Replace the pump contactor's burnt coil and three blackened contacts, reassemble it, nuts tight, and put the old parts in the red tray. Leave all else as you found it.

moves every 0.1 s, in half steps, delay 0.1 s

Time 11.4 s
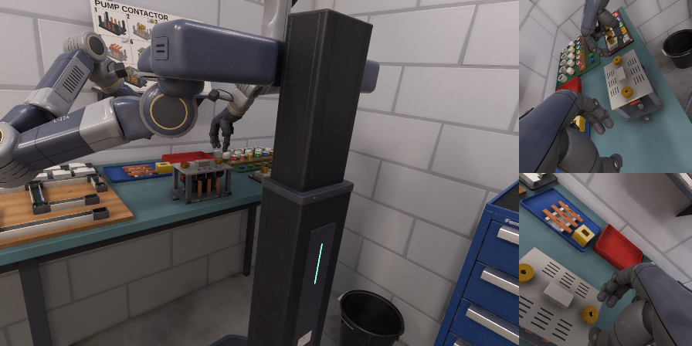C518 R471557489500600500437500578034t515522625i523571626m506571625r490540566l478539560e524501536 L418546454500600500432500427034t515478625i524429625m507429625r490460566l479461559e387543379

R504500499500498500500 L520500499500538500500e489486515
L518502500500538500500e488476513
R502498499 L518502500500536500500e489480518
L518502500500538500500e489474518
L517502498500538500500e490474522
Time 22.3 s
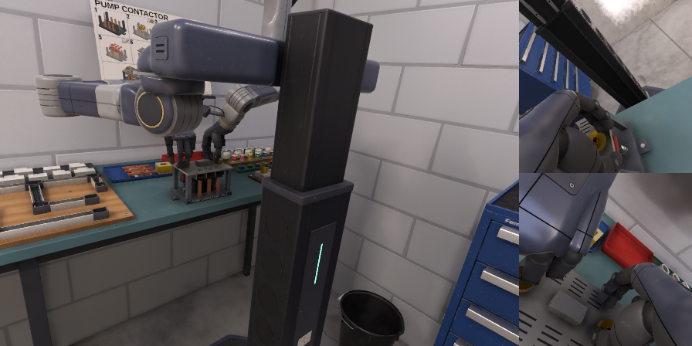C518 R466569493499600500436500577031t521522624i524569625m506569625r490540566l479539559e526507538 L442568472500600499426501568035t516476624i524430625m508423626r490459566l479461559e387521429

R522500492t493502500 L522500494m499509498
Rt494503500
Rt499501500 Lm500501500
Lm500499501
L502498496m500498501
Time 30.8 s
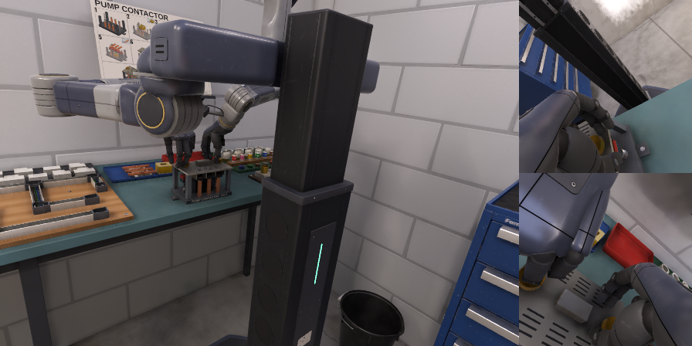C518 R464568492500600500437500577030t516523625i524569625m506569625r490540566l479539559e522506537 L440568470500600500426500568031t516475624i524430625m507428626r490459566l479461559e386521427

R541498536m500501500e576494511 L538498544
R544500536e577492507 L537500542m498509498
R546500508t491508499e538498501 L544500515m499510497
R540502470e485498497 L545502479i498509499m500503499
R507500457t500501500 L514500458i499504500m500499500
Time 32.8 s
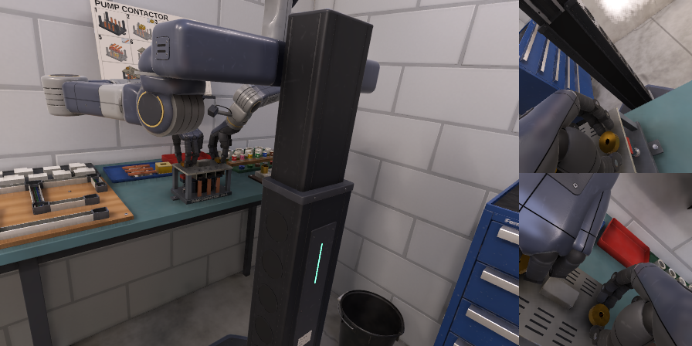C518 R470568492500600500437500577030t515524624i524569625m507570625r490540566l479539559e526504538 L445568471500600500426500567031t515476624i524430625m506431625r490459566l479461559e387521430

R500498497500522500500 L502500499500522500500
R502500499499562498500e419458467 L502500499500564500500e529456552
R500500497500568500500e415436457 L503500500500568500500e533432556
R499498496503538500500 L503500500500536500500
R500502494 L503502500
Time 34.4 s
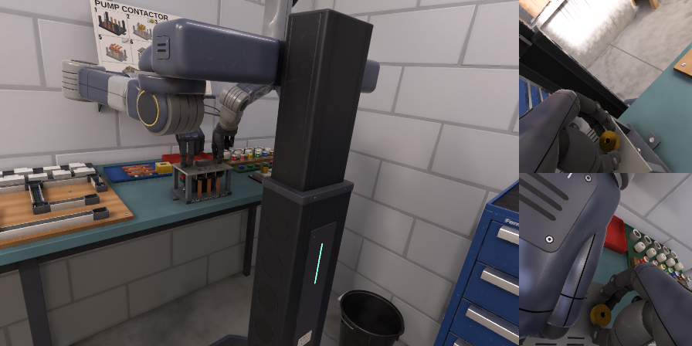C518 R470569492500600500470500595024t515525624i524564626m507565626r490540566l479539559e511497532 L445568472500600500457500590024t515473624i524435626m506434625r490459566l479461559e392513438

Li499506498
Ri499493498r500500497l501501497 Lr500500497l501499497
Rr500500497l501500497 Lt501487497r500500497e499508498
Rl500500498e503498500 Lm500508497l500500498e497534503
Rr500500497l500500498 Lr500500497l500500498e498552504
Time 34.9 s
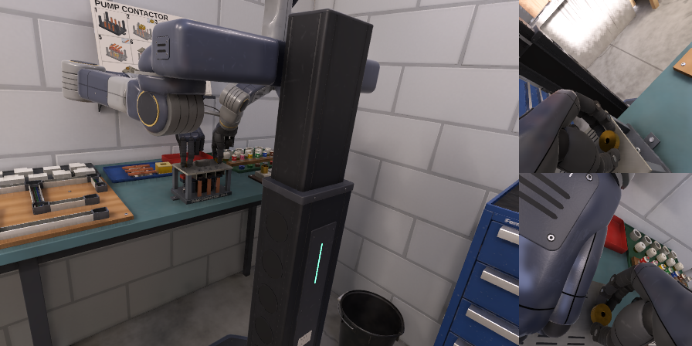C518 R470569492500600500470500595020t515528624i524563625m506564625r490540562l479540556e511497531 L445568472500600500456500590021t515471624i524435625m506435625r490460561l479460555e392513438

Le501560502
R502498499500492500500r500501497l500501498 L502498499500492500500r500499497l500499498e503552500
R502500499498454501500 L502500499500454500500e485526471
R502500499498414501500e617492528 L502500499501414502500
R503498497500406500500t500514496m500493497r500501499l500501499e639518533 L502498499501406502500t501484495i499507498m499509497r499499499l500499499
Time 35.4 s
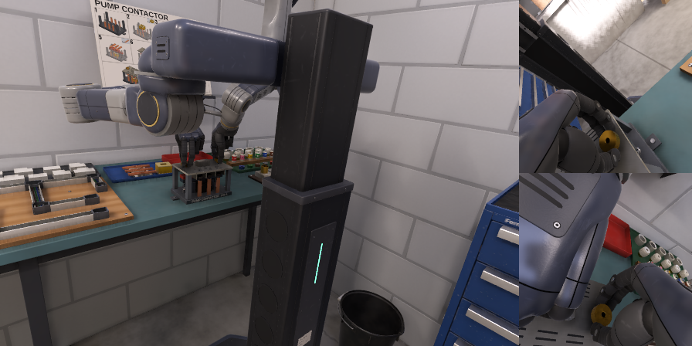C518 R470569492500600499448501586020t515528624i524563625m506564625r490540558l478540553e523495535 L445568472500600500437500577021t515471624i524435625m507434625r491459557l479459552e388526431

R502498499500414500500t500516496i499492498m500492497r500501499e640546524 L502500499500414500500t502482494i499508497m499510496r499499499
R502500499500420500500t500519494i499490497m500490496l500501499e635570515 L502500499499420498500i498508498l500499499
R503500497498422501500r500501499l500501499 L502498499500422500500r500499499
R503500497498422501500 L502500499500424500500t501483495
R502500499498424501500i498491497r499501499 L502500499502426499500e490500427
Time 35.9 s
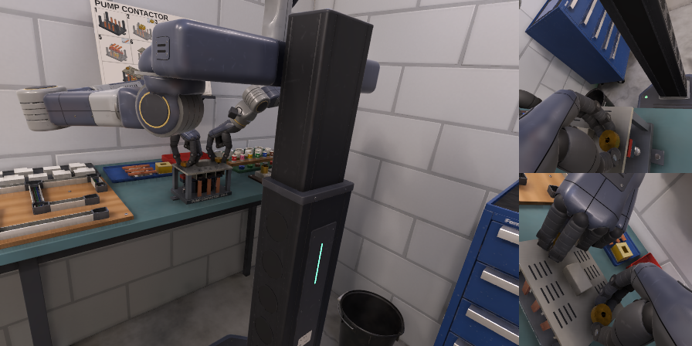C518 R470569491501600500405501530019t515529624i524563625m506564625r490542557l478542551e551506537 L445568472500600500401500516020t516470624i524435625m506435625r490458556l478458551e383528415

R502500499498426501500 L502498499502428499500
R502498499498428501500 L502500499500428500500t500482494i499509497
R500498500498428501500e504558505 L502500499500426500500m500510496e498474443
R500500500500422500500 L500500500500422500500
R500500500500416500500 L500500500500418500500e503442461
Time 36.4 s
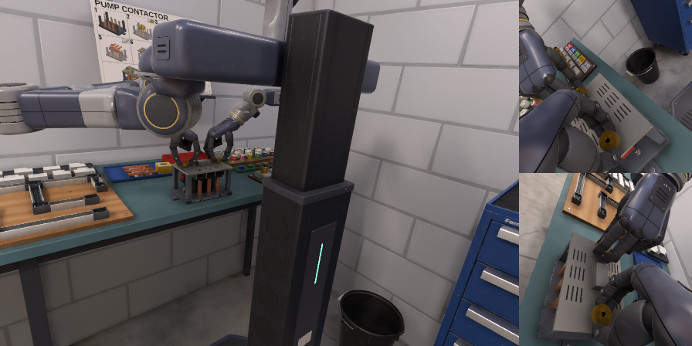C518 R470568491500600500410500456019t514529624i524563625m506564625r490542556l478542551e563517536 L446568472500600500418500442020t516470624i524435625m506435625r490457556l478458551e381522394

R499500498500418500500 L500498500500420500500e504422478
R499500498501424502500 L500498500500426500500
R502498499501428502500 L500500500500430500500
R500498500500428500500 L500500500500428500500
R499500498502426499500e426502509 L500500500500426500500
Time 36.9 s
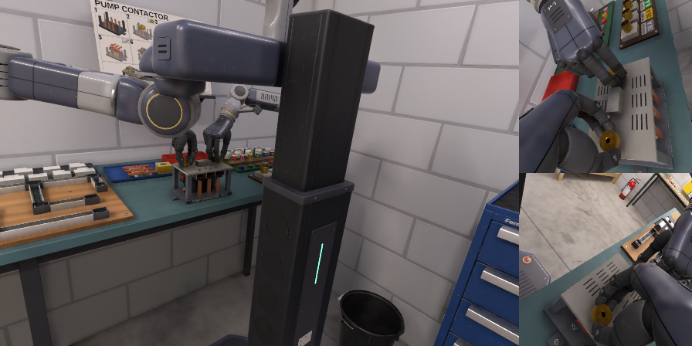C518 R470568492500600499462499407019t514529624i524563625m506564625r490542556l478542551e547527539 L446569472500600499475499403020t516470624i524436625m506436625r490457556l478458551e382507395

R500500497501424502500t503519494r500501500 L500500500500424500500
R500500497501418502500e415498500 L500500500501416502500
R499500498502408499500e403492494 L500498500501406502500
R499500498502400499500e401468490 L500498500503398500500
R500500497503394500500e403424483 L500500500500394500500e568468640
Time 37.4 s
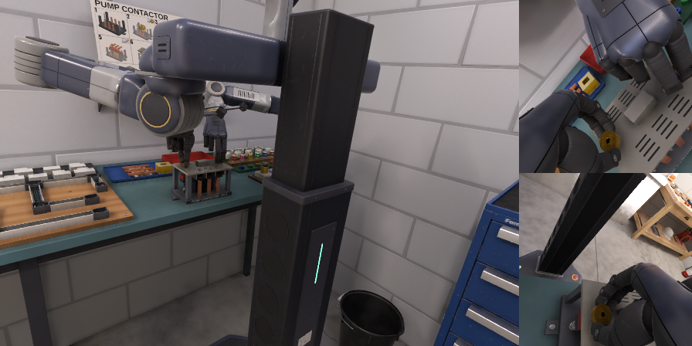C518 R470569492500600499531499405019t515528624i524563625m506563625r490543556l478542551e529526539 L446568472500600499543499410020t516471624i524436625m506436625r490457556l478458551e385504420

R500494497501408502500e419404477 L500496500498408501500t499481494e574438600
R500486497501450502500e459430483 L500486497500448503500
R500482497503484500500e488462492 L500482497500482500500
Rt501517495m500491496e497482497 L500490497
R500496500t500513497i499494498m500493498
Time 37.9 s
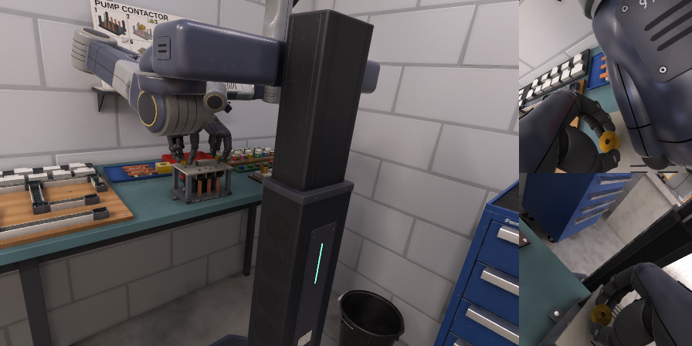C518 R470566491500600500581500441019t515529624i524563625m506563625r490543556l478542551e513509535 L446566472500600501588500453020t515471624i524436625m506436624r490457556l478458551e398495440

hold
hold
Rt502514496m500493497
L502498499
R503492503500508500500 L497492497500508500500
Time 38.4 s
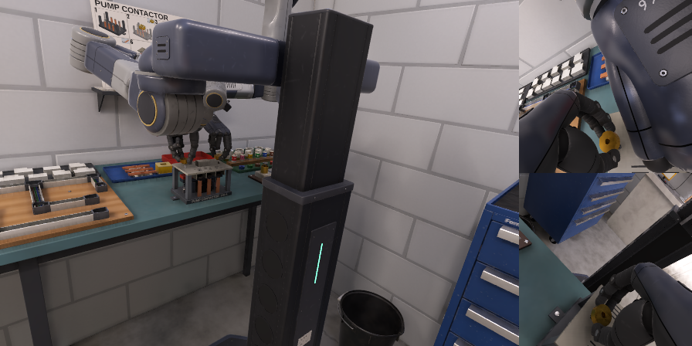C518 R470566492500600500580500441020t514528624i524563625m506564626r490543556l478542551e513508535 L445566472500600500588500453020t515471624i524436625m506436624r490457556l478458551e398495440

R506486510500518500500 L490484495500516500500e481486463
R510488518500526500500 L482486494500526500500e471488443
R513494521500532500500 L477494491500534500500e463500426
R512498524500536500500 L475500490500538500500e455526420
R512500524500538500500 L474502491500538500500e455542415
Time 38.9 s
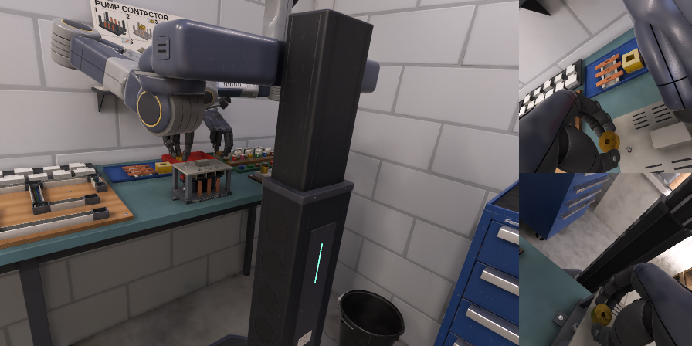C518 R471564495500600500568500427020t514528624i524563625m506564626r490543556l478542551e521508537 L442564471500600500578500437020t515471624i524436625m506436624r490457556l478458551e392493429

R512502524500538500500 L473500494501538502500e463540408
R512502524500538500500 L475500493501538502500e466556403
R514500525500538500500 L477500491500538500500e475554398
R514500525500536500500 L474500491500536500500
R512500524500536500500e548500501 L474500491500536500500
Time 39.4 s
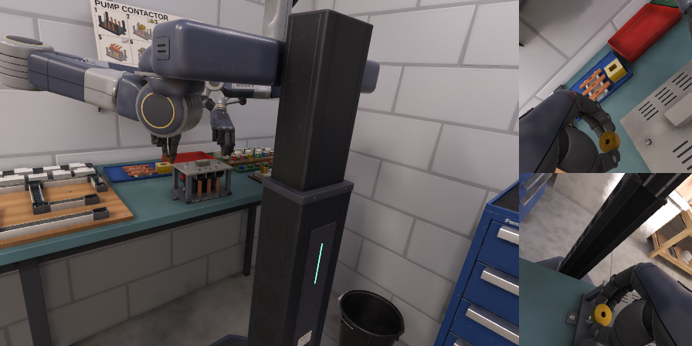C518 R475565503500600500534500406020t514528624i524563625m506564626r490543556l478542551e537508539 L434564469500600500548500412020t515471624i524436625m506436624r490457556l478458551e381507398

R512500524500538500500e548496498 L475502493500538500500
R512500526500538500500e547496496 L475502493500538500500
R512500526500536500500e546498495 L474500491500538500500
R512502524501536502500e547500493 L475500493500538500500t501480494i499507498
R511504522501538502500e546500492 L475502493501538502500
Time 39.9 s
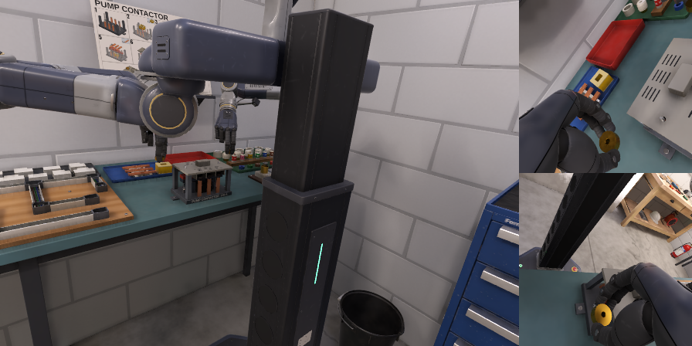C518 R478565510500600500500500400020t514528624i524563625m506564626r490543556l478542551e551507538 L426565467500600499514499401020t515471624i524436625m506436624r490457556l478458551e385513375

R510512518500538500500e540502492 L481512493501538502500
R508522512500536500500e537506491 L489524494500538500500
R505532506500536500500e533514492 L495534497500538500500
R503540500500538500500e533514492 L499542498500538500500
R502544499500538500500e530514492 L502544499500538500500
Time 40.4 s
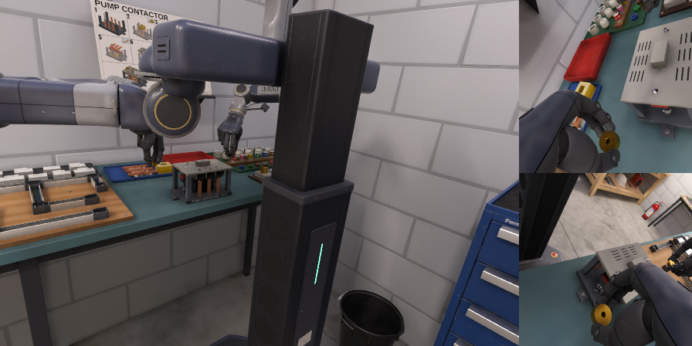C518 R480571514500600499465500407020t514528624i524563625m506564626r490543556l478542551e562509535 L422571467500600500479500402020t515471624i524436625m506436625r490457556l478458551e387522369

R502546499501536502500t503515496i498493498m500491497e532514491 L502544499500538500500
R502544499501536502500t503517495i498492498m500491496e529512491 L502544499501538502500
R502544499500538500500t503519494i498491497m499490495e522510492 L502544499501538502500
R502544499500538500500m499490496e522510492 L500546497500538500500
R502544499500536500500e518508493 L500546497498538501500
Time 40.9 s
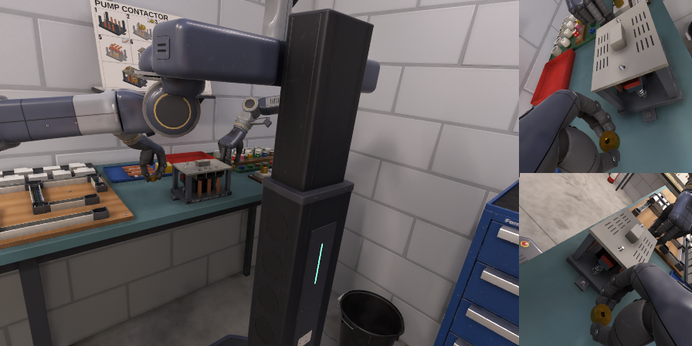C518 R480584514500600500434500425019t516528624i523563625m506563625r490543556l478542551e569512533 L422584467500600500446500416020t515471624i524436625m506436625r490457556l478458551e387532372

R502538499501532502500t501519494e513504494 L502538499501534502500
R502530499501526502500e512504495 L502530499500526500500
R502524496500514500500e503504500 L502524499500516500500
R503522497500506500500t501514496i499493498m500493497 L500522497
R502516499t501513496i499494498 L500516497
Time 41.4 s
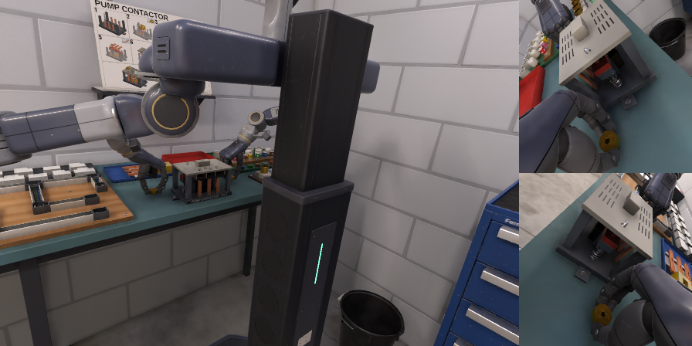C518 R480593514500600499419500442019t515528624i523563625m506563625r490543556l478542551e571514532 L422593466500600500427500431020t515471624i524436625m506436625r490457556l478458551e387537376

hold
hold
Lt502481494m499510496
Lt502484495i499506498m499509496
Lt501493499i500503500m500504499
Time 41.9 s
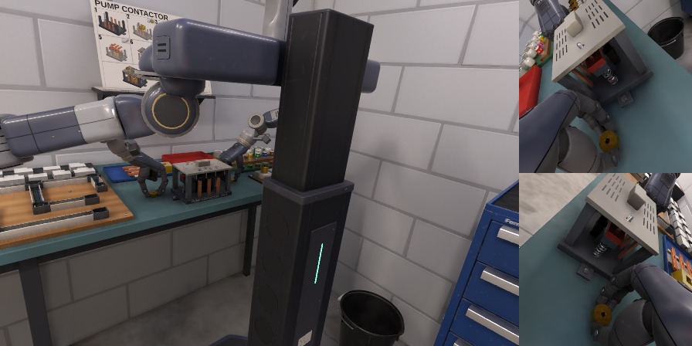C518 R480595514500600500418500442020t515528624i523563625m506563625r490543556l478542551e571514532 L422594466500600500427500431020t515471624i524436625m506436625r490457556l478458551e387538375

Lt499501500i500499500m501499500
Lt499502500i500498500m501498500
Lt499503500i500497500m500497500
Lt500503500i500496500m500496500
Rt500514497 Lt500505500i500494500m500494500r500500503l500502502
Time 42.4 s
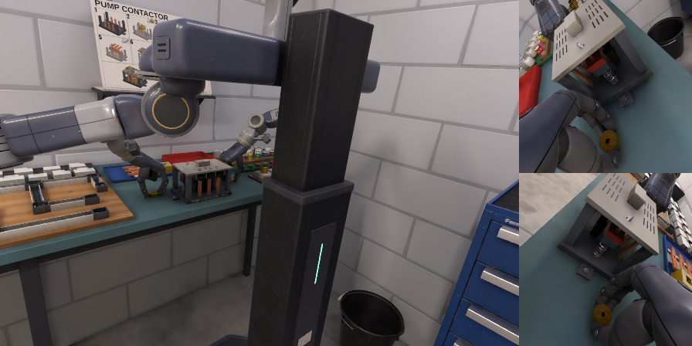C518 R480595514500600500418500442020t515528624i523563625m506563625r490543556l478542551e571514532 L422594466500600500427500431025t515473624i524434625m506433625r490457556l478458551e387538375

Li500496500m500496500r500501504l500501503
Lr500502507l501502506
hold
Rt500512497i500495499m500494498 L502498499r500499503l500500503
Rt500505499i500498500m500498499 L502486499r500500502l500500502
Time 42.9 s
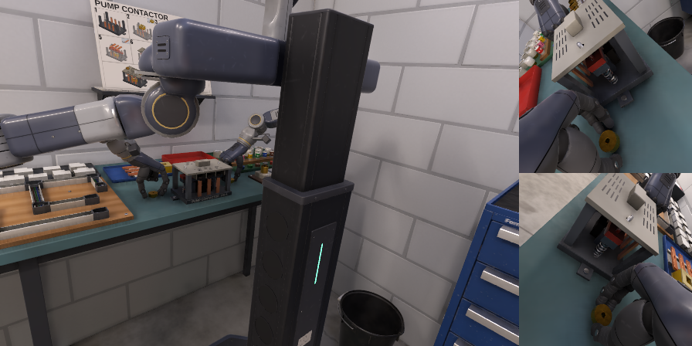C518 R480595514500600500418500442020t514528624i523563625m506563625r490543556l478542551e571514532 L422595466500600500427500431035t515478624i524428625m506428625r490459563l479460557e387538375

Rt500499500i500501500m500501500 L502470499r500500502l500500502
Rt500498500i499502500m500502500e504516499 L502474499
Rt500497500i499503500m500502500e506528498 Lr500501501
Rt500496500i500504500m500504500e510534496 Lr500501501
R500488500t501495500i500506500m500506500r500498503l501498502 L500474500
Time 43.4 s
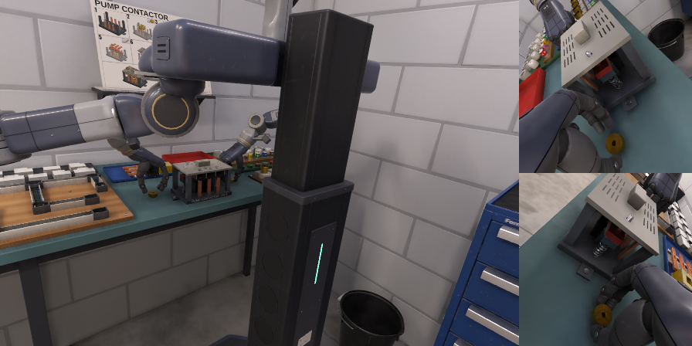C518 R480595514500600500418500442025t514526624i523565625m506566625r490543556l478542551e572517532 L422590466500600500427500431035t515478624i524428625m506428625r490459565l478460559e386536375

R502472499i501505500r500497504l500499503 L500434500e491466505
R502446499t501498500r500498506l501498506 L500406497e490448504
R502418499r500500504l500499504 L502400496e491448505
R500400497i500501500r500500503 L489410481500502500500e499460490
R500394497500502500500r500500502l500500502 L470428457500504500500e511476461
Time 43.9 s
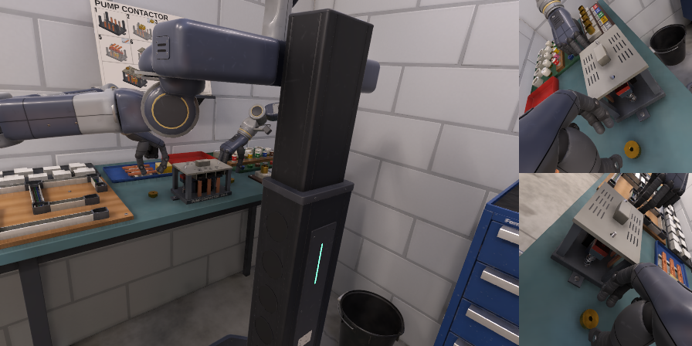C518 R480583514500600500418500442035t515521624i524572625m506572625r490540562l478540556e574513530 L422573466500600500428500431035t515478624i524428625m506428625r490460566l478460559e385527376

R495410488500510500500r500500502e509468489 L454452434500506500500e522492443
R489438478499524498500r500500502e506482492 L445474421499508498500e534504436
R484468472499534498500r500500502l501500501e503490497 L448486428499506498500e531508444
R482488470500538500500e500500500 L459492443500506500500e525506462
R484496472500538500500l501500501e495504504 L474496464
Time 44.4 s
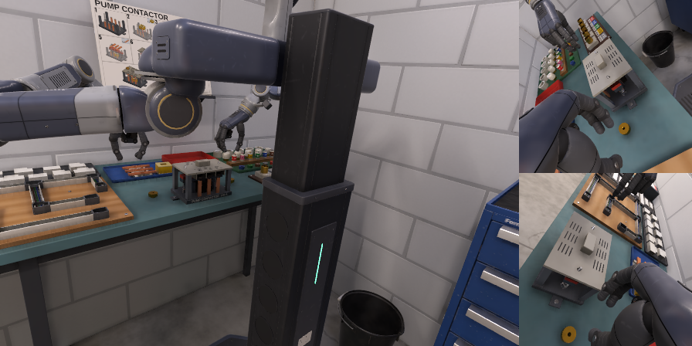C518 R477563510501600500410500456036t515521624i524572625m506572625r490540565l478540558e576505527 L410561450500600500424500435035t515478624i524428625m506428625r490460566l478460559e391525361

R484498472498536501500e490502506
R482498470498536501500e481504511 L500500497
R482498470500538500500e472504516
R484498469500538500500e466514522
R485498471500538500500e454518524
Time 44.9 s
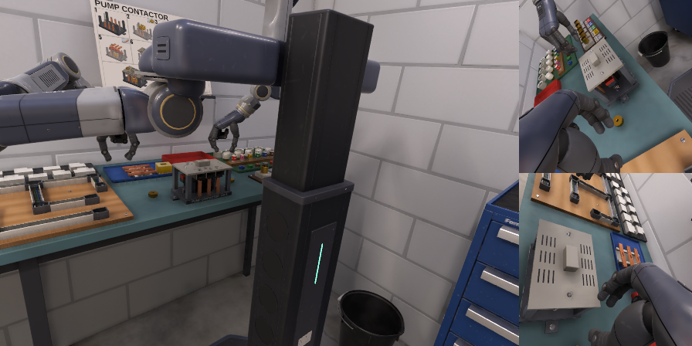C518 R472563503500600500401500490036t515521624i524572625m506572625r490540566l479540559e572505530 L407560446500600500423500436035t515478624i524428625m506428625r490460566l478460559e393525358

R484496472500538500500e446508526
R484498472500538500500e432498525
R482498470500540500500e419508528
R482498470500540500500e406504523
R482498470500538500500e401486514
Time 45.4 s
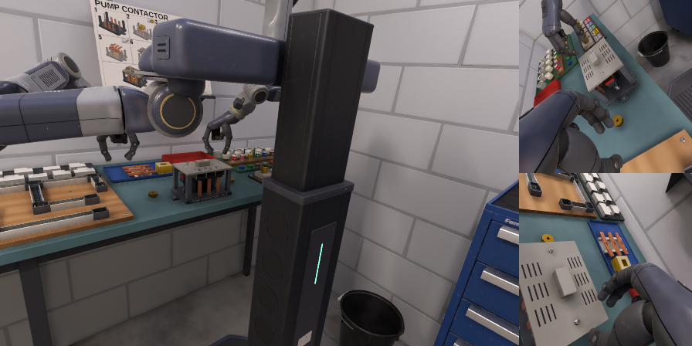C518 R467562495500600500403500525036t515521624i524572625m506572625r490540566l479540559e556508537 L407560446500600500423500436035t515478624i524428625m506428625r490460566l478460559e393525358

R484498472500538500500e398474504
R485498471500538500500e395470495
R485498471500538500500
R484498472500538500500
R485498471500536500500
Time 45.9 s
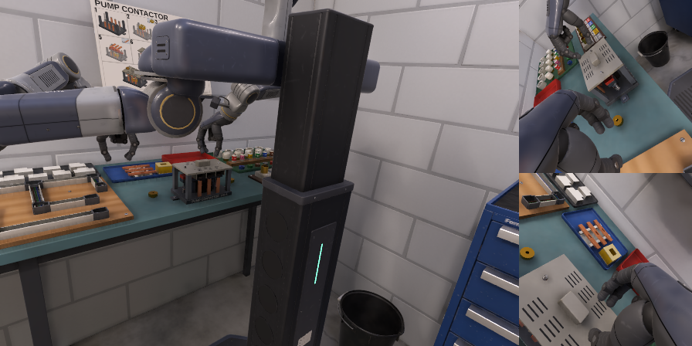C518 R462562487500600500420500560036t515521624i524572625m506572625r490540566l479540559e522502536 L406560446500600500423500436035t515478624i524428625m506428625r490460566l478460559e393525358

R488498474500532500500e419474467
R490498479500526500500e441470469
R495498488500518500500
R500498494
hold
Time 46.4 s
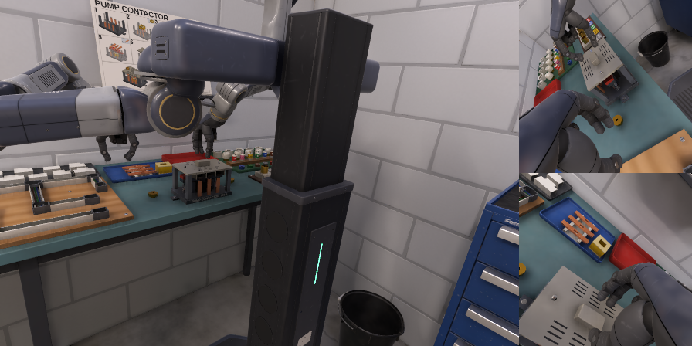C518 R458562481500600500437500578036t515521624i524572625m506572625r490540566l479540559e508497530 L406560445500600500423500436035t515478624i524428625m506428625r490460566l478460559e393525358

R503500500
hold
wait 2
R504500499 L503498500
hold
hold
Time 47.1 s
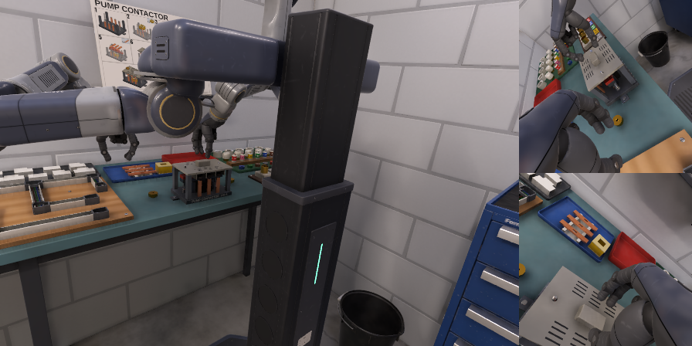C518 R458562481500600500437500578036t515521624i524572625m506572625r490540566l479540559e508497530 L406560446500600500423500436035t515478624i524428625m506428625r490460566l478460559e393525358

R503502500 L503500500
R501516502
R501528502
R501532502 L503498500
R503530500
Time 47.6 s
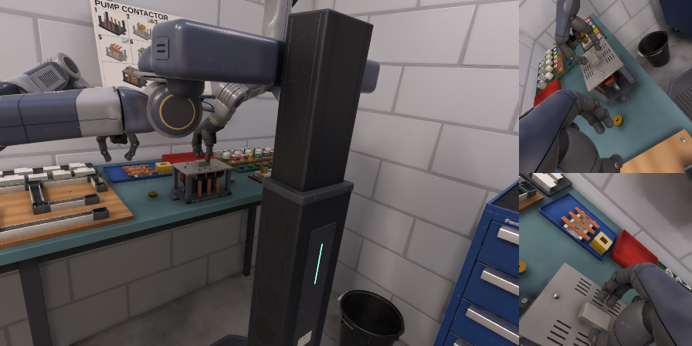C518 R458567482500600500437500578036t515521624i524572625m506572625r490540566l479540559e506500531 L406560446500600500423500436035t515478624i524428625m506428625r490460566l478460559e393525358

R504518499
hold
hold
Rt500504500i500496500m500496500
Rt500505500m500495500
Rt500505500i500495500m500495500
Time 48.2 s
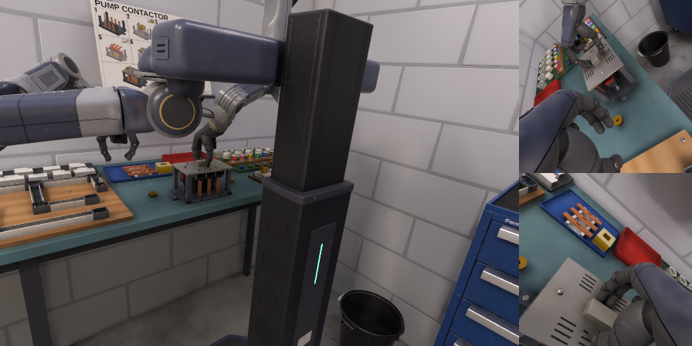C518 R458569482500600500437500577032t515523624i524570625m506570625r490540566l479540559e506501531 L406560446500600500423500436035t515478624i524428625m506428625r490460566l478460559e393525358

Rt500504500i500495500m500495500
Rt500504500i500495500m500495500
Rt500504500i500495500m500495500
Rt500504500i500495500m500499500
Rt500504500i500501500
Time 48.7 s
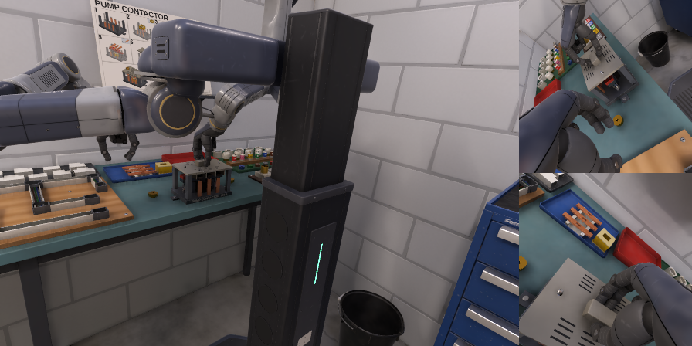C518 R458569482500600500437500578020t515529624i524564625m506564626r490540566l479540559e506501531 L406560446500600500423500436035t515478624i524428625m506428625r490460566l478460559e393525358

Rt500505499i500498499m500496498
Rt501512496i499493498m500492497r500500498l500500498
Rt502519493i498488496m500488495r500500497
Rt502519493l500500497
Rt502520493i498489496m499488495r500500497
Rr500500497l501501498
Rl501501498
Ri499489497r500500497l501501498
